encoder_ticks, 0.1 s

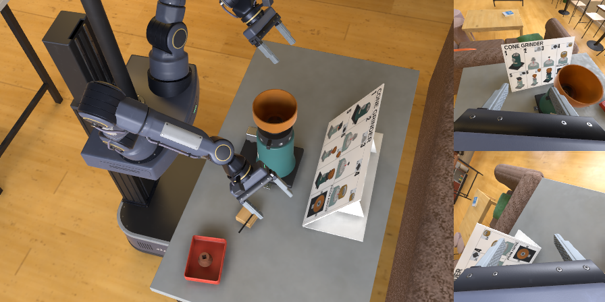R joints 9 16 4 111 100 -20 115, 555 -319 269, 68 -16 -71, -66 -56 -50, 94. L joints 68 18 101 116 116 -39 41, 480 125 393, 72 -26 -64, -34 -94 0, 80. Torso joints 538. Base. Camera 714 -918 1503, -22 50 -84, 96 28 -9
2155,2228,2095,3306,3186,1815,3360,94,2823,2247,3202,3370,3362,1605,2518,80,538,0,0,2048

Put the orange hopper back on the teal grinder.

done
